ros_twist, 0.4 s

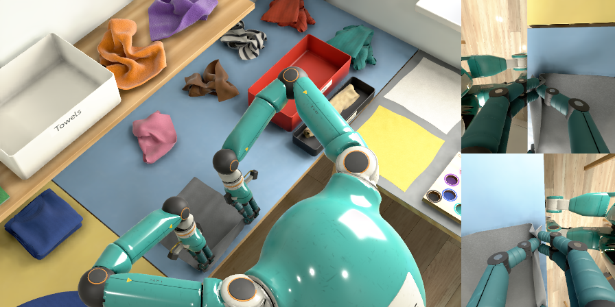R 326 -61 34, -31 0 -95, -95 0 31, 0, tips 0 -7 144, 12 7 146, -12 7 146. L 330 135 31, -30 -1 -95, 95 0 -30, 0, tips 0 7 143, 12 -6 145, -12 -6 145. Base. Camera -251 590 1614, 40 -41 -82, -75 -65 -4

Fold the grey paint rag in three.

right_twist: {linear: {x: 0.000, y: 0.000, z: 0.000}, angular: {x: 0.00, y: 0.00, z: 0.00}}
right_gripper: {position: 0.006}
right_thumb: {thumb_x: 0.000, thumb_y: -0.034, thumb_z: 0.012}
right_index: {index_x: 0.000, index_y: 0.027, index_z: 0.007}
right_middle: {middle_x: 0.000, middle_y: 0.028, middle_z: 0.007}
left_twist: {linear: {x: 0.000, y: 0.000, z: 0.002}, angular: {x: 0.00, y: 0.00, z: 0.02}}
left_gripper: {position: 0.006}
left_thumb: {thumb_x: 0.000, thumb_y: 0.031, thumb_z: 0.011}
left_index: {index_x: 0.000, index_y: -0.028, index_z: 0.008}
left_middle: {middle_x: 0.000, middle_y: -0.029, middle_z: 0.008}
cmd_vel: {linear: {x: 0.000, y: 0.000}, angular: {z: 0.000}}
